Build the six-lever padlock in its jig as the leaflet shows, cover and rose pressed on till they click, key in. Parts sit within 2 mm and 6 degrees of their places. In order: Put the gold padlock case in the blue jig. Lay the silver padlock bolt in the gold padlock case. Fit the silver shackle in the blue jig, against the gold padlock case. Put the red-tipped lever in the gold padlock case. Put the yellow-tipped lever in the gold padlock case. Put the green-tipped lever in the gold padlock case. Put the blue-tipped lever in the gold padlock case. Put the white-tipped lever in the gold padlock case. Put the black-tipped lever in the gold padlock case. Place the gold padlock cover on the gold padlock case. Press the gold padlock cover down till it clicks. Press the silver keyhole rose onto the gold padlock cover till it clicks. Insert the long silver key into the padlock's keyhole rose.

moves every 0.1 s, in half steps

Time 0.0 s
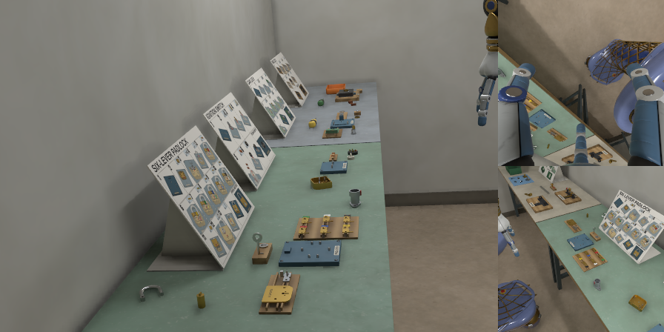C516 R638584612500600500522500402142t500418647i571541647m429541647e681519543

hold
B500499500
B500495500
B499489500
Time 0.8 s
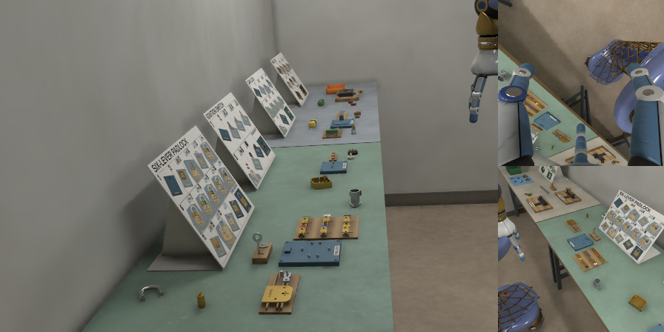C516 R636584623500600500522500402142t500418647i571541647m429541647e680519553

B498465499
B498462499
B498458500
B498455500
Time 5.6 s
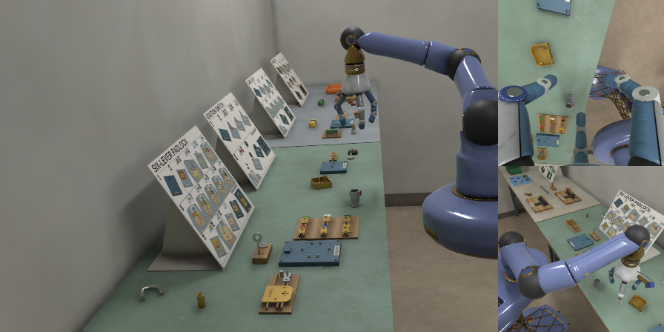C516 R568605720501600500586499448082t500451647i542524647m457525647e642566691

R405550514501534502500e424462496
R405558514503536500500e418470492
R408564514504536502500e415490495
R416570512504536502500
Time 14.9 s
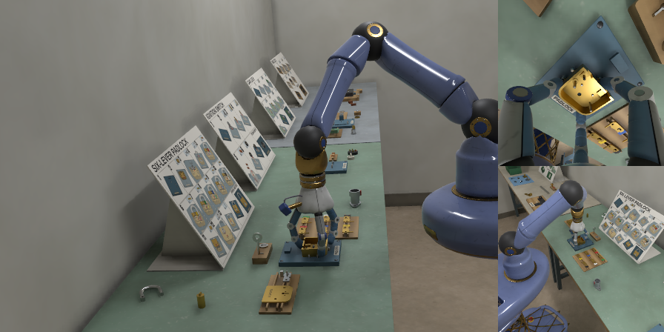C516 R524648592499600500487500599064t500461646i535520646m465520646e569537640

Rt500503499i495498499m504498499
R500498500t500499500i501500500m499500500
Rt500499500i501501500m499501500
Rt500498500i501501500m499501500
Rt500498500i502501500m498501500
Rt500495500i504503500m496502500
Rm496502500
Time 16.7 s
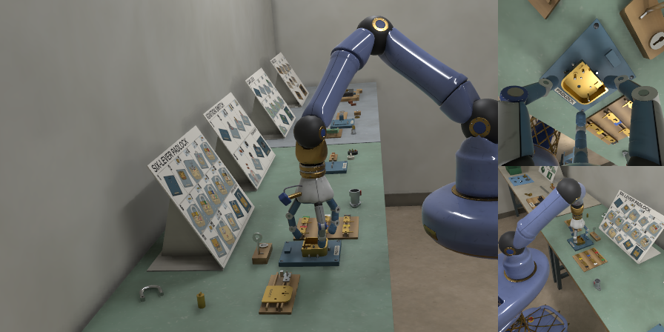C516 R525641593499600500487500599077t500454646i540524646m459523646e572534640

R512452508
R515464511500500497500
R512478511
R508488506
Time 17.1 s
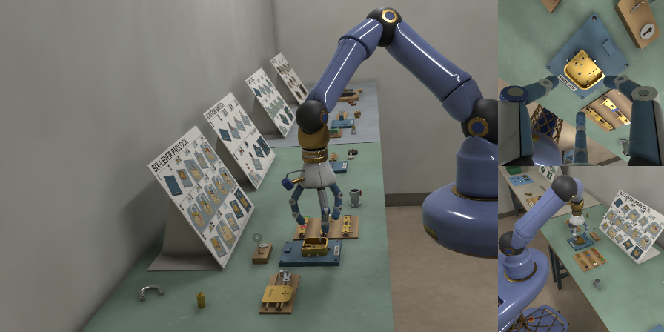C516 R528634595500600500487500599077t500454646i540524646m459523646e578530642

R503494503
hold
hold
hold
B501502500
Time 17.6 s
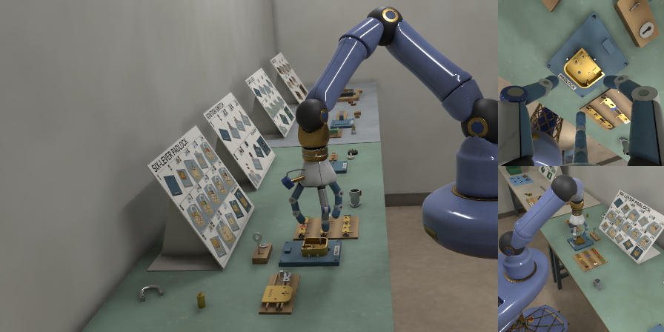C516 R528633595500600500487500599077t500454646i540524646m459523646e579529642

B505509500
B511518501
B517527501
B522536501
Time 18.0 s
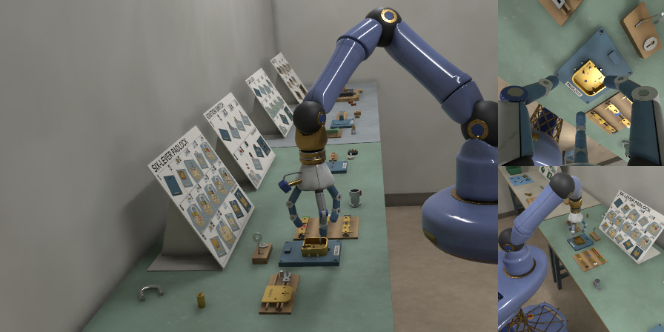C516 R525633587500600500487500599077t500454646i540524646m459523646e576530634

B525543501
B529548502
B532553502
B533556502
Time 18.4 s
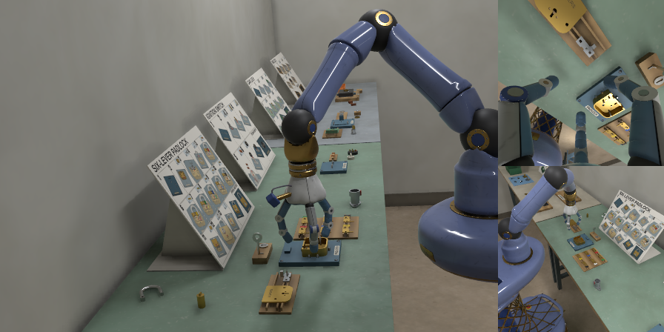C516 R517633563500600500486500599077t500454646i540524646m459523646e568529611

B534557502
B533556502
B532553501
B529548501
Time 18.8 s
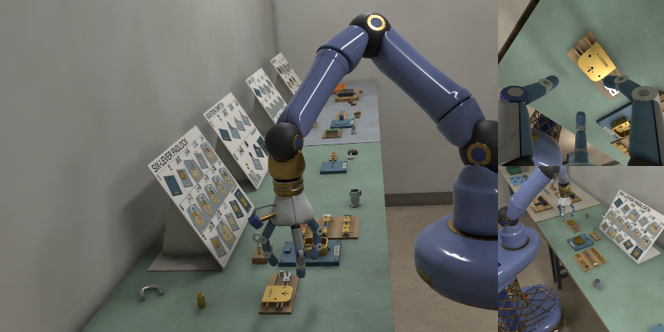C516 R510633539500600500486500599077t500454646i540524646m459523646e559530584

B525543501
B521535501
B516527501
B510517501
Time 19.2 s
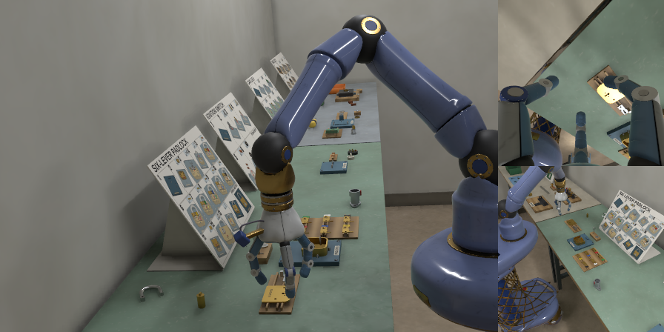C516 R503633518500600501486500599077t500454646i540524646m459523646e553529566

B505508500
hold
hold
hold
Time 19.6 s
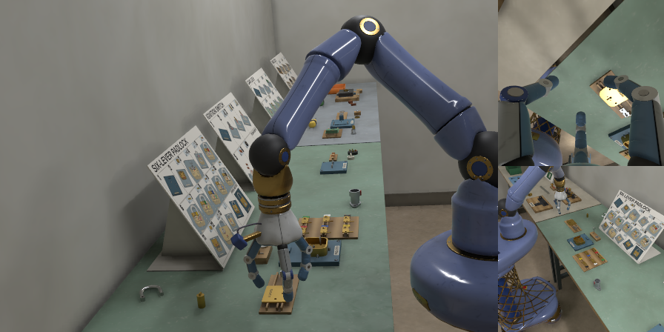C516 R502633516500600500486500599077t500454646i540524646m459523646e552530564

hold
hold
R501500514500494500500t500502500i498499500m502499500
R503500532500484500500t500508500i493496500m507496500
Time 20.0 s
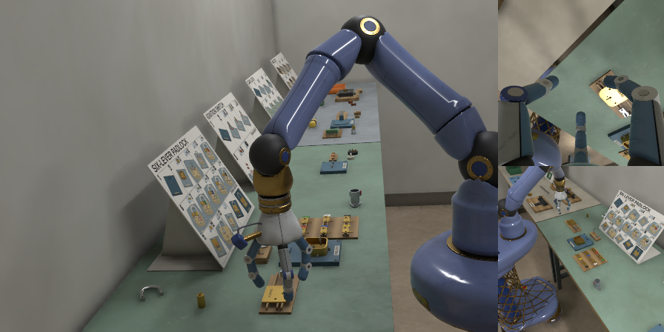C516 R502633517500600500484500599077t500454646i540524646m459523646e553530565

R505498556500474500500t500512500i490494500m510494500
R506498576500464500500t500512500i490494500m510494500
R508500597499456498500t500512500i490494500m510495500
R508500610499448498500t500512500i490494500m510495500
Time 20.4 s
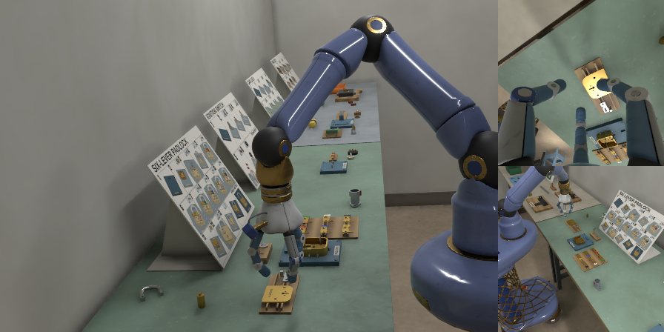C516 R503633533500600500459500591051t500467646i530517646m470517646e560531575

R508500610500448500500t500512500i490494500m510495500
R508500607500448500500t500512500i490494500m510494500
R508504597500454500500t500505500i490494500m510494500
R506510583502460499500t500505500i496497500m504498500
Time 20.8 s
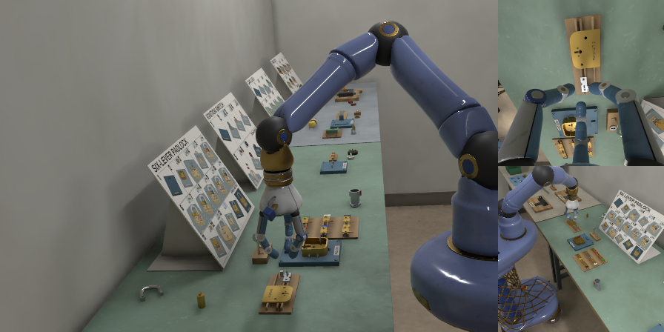C516 R505633556500600499428501569025t500481647i518511647m481511646e570535589

R504520559502468499500i496497500m504498500
R502528537503476500500t500504499i496498498m503498498
R500524518501484502500t500510496i487493494m512492494
R499514506500492500500t500501500i498499500m501499500
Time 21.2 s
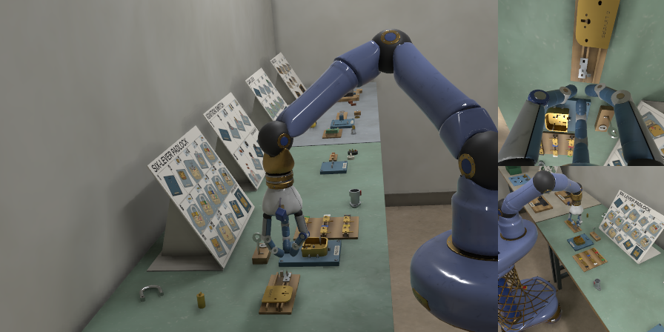C516 R505638566500600500416500554012t500486645i512507645m487508645e572540594

R501508502500496500500t500505498i493496497m507496497
Rt500495502i506503503m496503503
hold
hold
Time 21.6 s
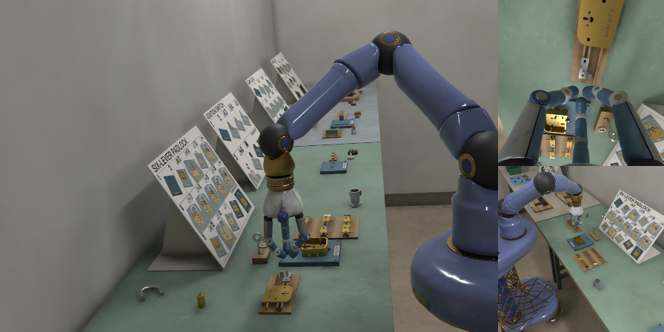C516 R506639566500600500415500552011t500486646i511507645m488507645e572541595

hold
hold
hold
R497504484
R493510469
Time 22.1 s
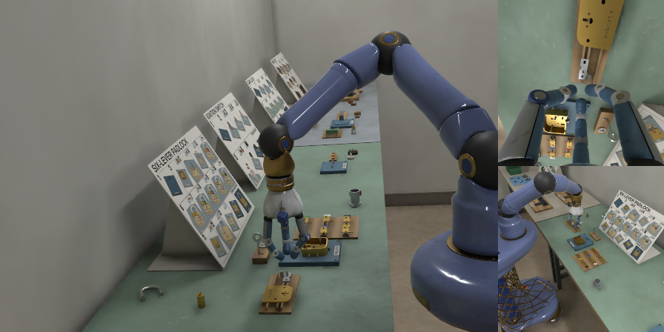C516 R505640565500600500415500552016t500484646i514508646m487508646e571541594

R492516468500502500500e475510495
R495520475e477514498
R497522487
R499522496
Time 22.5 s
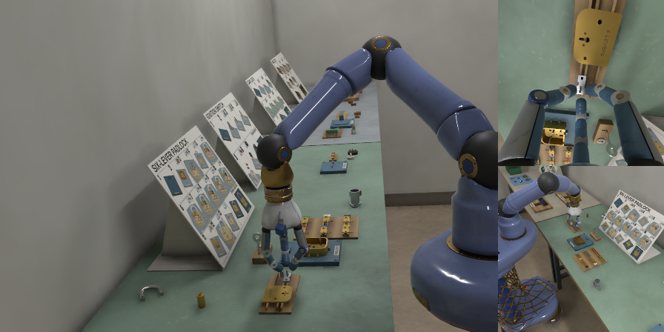C516 R504643559500600500415500553016t500484646i514508646m487508646e567543593

R500518500
R502514499
hold
R500502500
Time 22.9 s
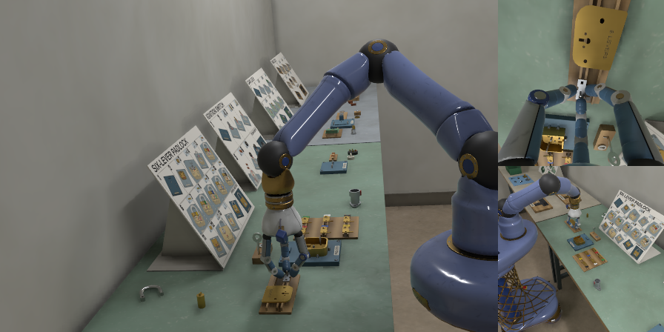C516 R504647559500600500415500553016t500484646i514508646m487508646e566545594

hold
Rt500504500i496498500m503498500
hold
Rt500504500i496498500m503498500
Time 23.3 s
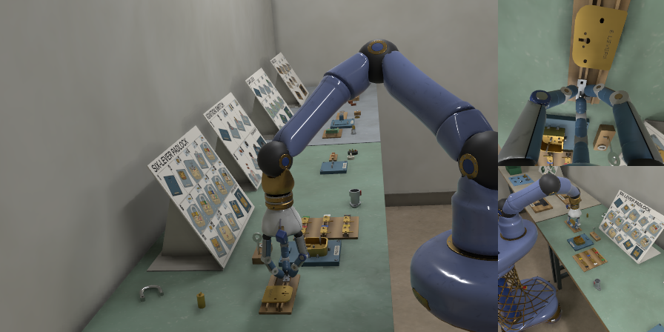C516 R504647559500600500415500553011t500487646i512507647m488507646e566545594

Rt500504500i496498500m504498500
Rt500504500i496498500m504498500
Rt500504500i496497500m504498500
Rt500504500i496497500m504498500
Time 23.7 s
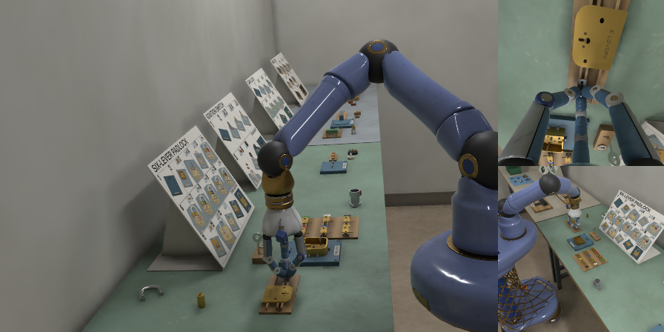C516 R504647559500600500415500553002t500491646i508505647m492505647e566545594

Rt500501500i497498500m500499500
Rt500503498i495498497m504497497
hold
Ri496498497
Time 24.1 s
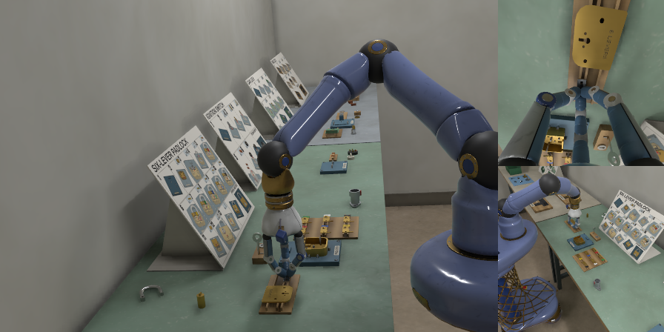C516 R504647559500600500415500553000t500492646i507504647m492504646e566545594

Rm504499498
Ri497498498
hold
hold
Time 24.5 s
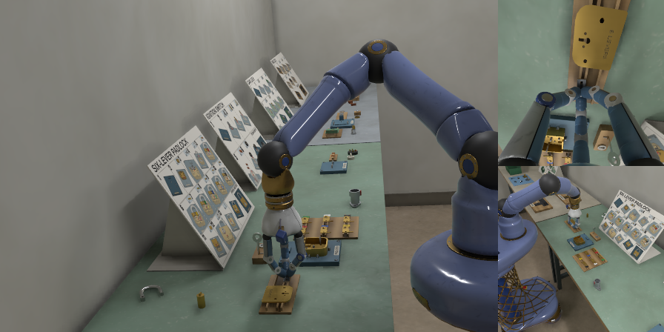C516 R504647559500600500415500553000t500492646i507504647m493505646e566545594

R500488500
R500478500
R500478500
R500484500
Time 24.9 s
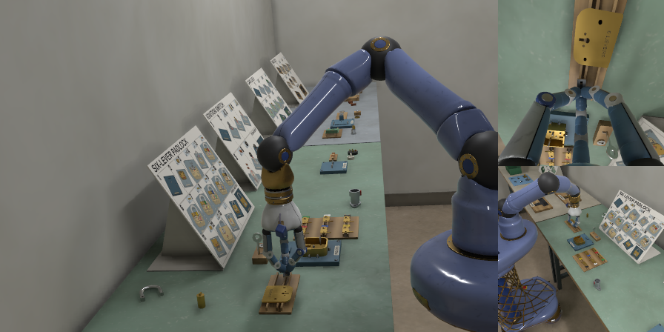C516 R504644559500600500415500553001t500492646i507504647m493505646e567543593

hold
hold
hold
R504490507
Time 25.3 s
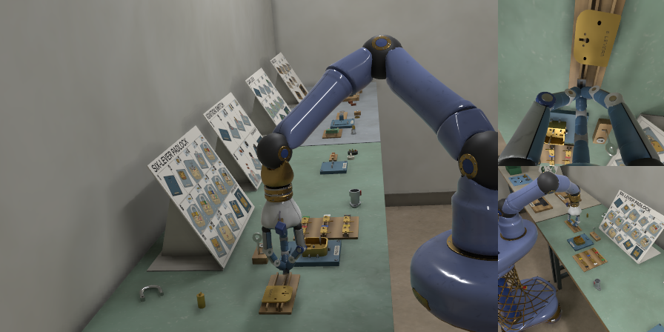C516 R504643559500600500415500553001t500492646i507504647m493505646e567542593

R509482521
R522486542500502500500
R532492561500504500500t500502499i496498498m503497499
R540496576500504500500
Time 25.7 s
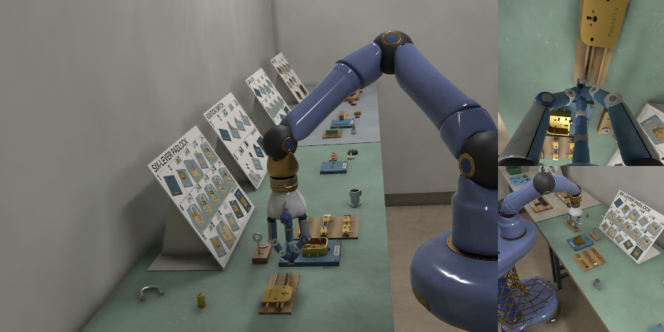C516 R508640568500600500416500554001t500492646i507504647m493505646e575540596

R543498581
R540500576501502502500
R535500567501504502500
R530500555
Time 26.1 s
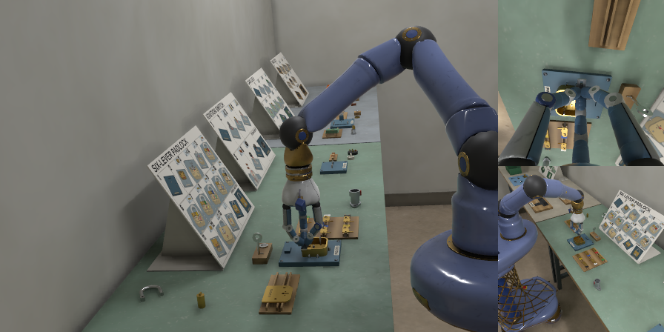C516 R517640585499600500417499556001t500492646i507504647m492504647e588540600

R525500546500502500500
R518504534
R512510524
R506514513
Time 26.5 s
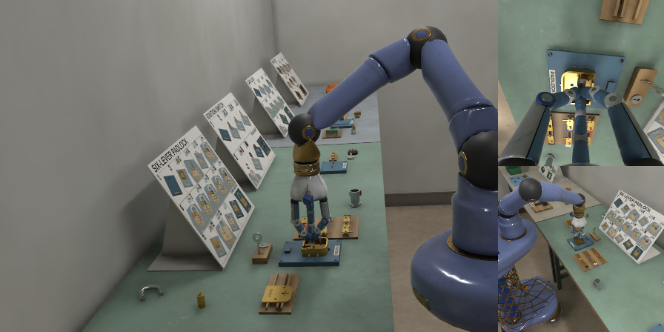C516 R521641593499600500418499557001t500492646i507504647m492504647e593541602

R501514504
R498512501
R498510501m504498497
hold
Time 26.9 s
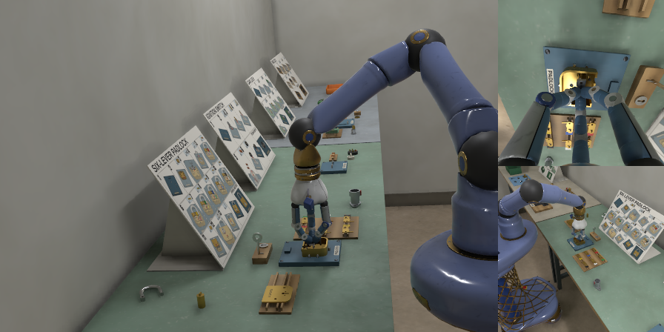C516 R521644593499600500418499557001t500492646i507504646m492504647e593542603

hold
R502502499
hold
R500500500
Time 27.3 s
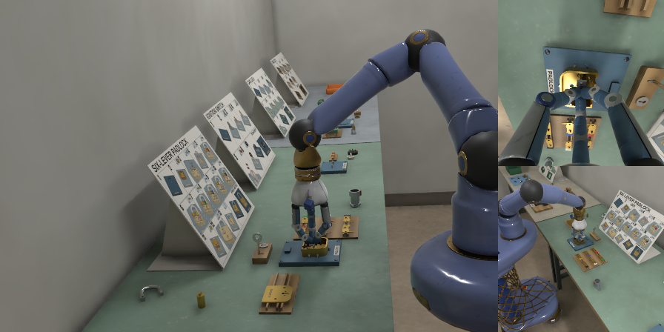C516 R521644593499600500418499557001t500492646i506504646m491505647e593543603

Ri498499499
hold
hold
R500506503502500499500
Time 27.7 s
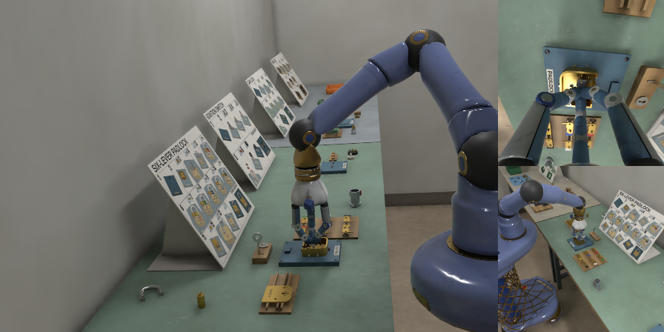C516 R521644593499600500418499557001t500492646i506504646m491505647e593542603

R501510507503498497500
R501510504
R501508502m506497497
R498508501500494500500
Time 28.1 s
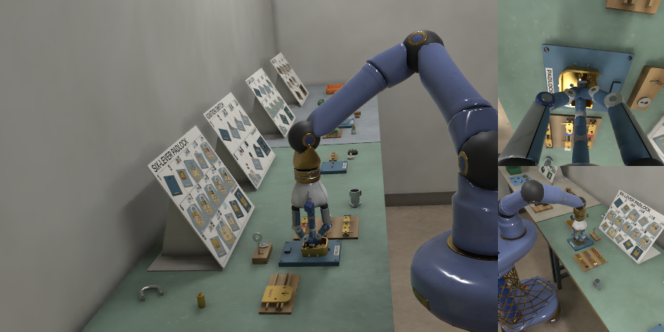C516 R521645594500600501417499556001t500491646i506503645m491504647e592543603

R498510501500492500500i499500500m506498497e499514508
R501510502500504500500
R504510502500514500500
R501510502500506500500
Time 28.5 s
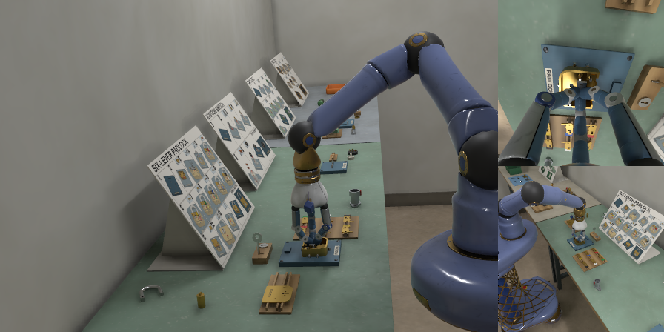C516 R521645594499600501418499558001t500491646i506503645m492504646e592544603

R498512501502492499500
R498514501
R500514500500500500500
Ri498499500m505498498
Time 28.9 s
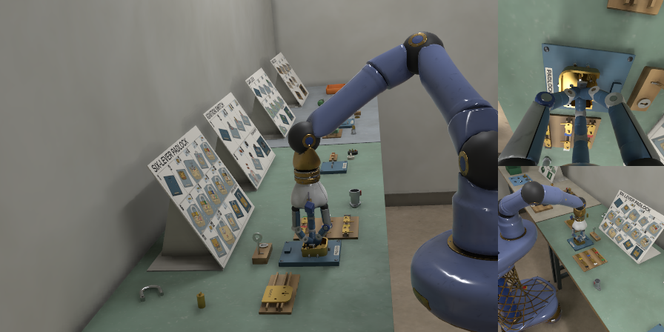C516 R521645594500600501417499556000t500491646i505503644m492504646e592544604

R500514500500502500500
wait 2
Rt500501500i499499500m502499499
Rt500500501i499500500m500500499
Rt500499500i501500500m499501500
Rt500498500i502501500m499501500
Rt500497500m499501500
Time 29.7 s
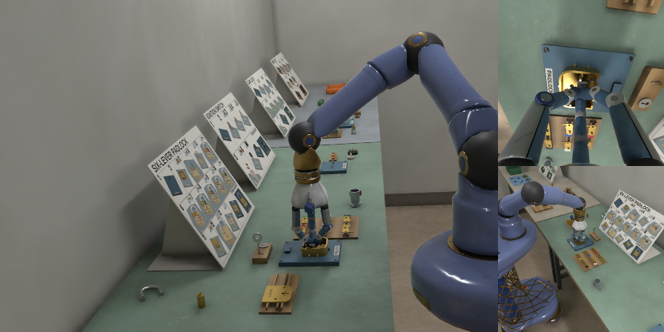C516 R521646594500600501417499556002t500491645i506504644m490505647e592544603

hold
Ri502501502
Rt500497502
R500510500t500496502
R500508500i503502503
R500502500t500496503
R500488500t500495503i504502503
